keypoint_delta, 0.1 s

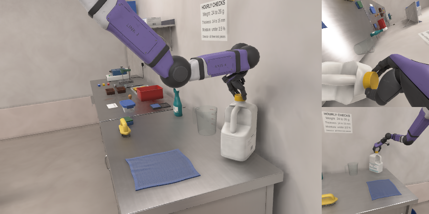R 315 296 1057, 42 90 13, -30 0 95, 39, tips 17 19 122, 24 75 123, 7 73 124, -8 28 64, -17 31 56. Base. Camera 579, -2 29 96, 100 8 0

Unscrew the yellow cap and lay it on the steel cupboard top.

R501496503491500495515500469t501544480i498482496m498469486r500500499l500500500 B500500500
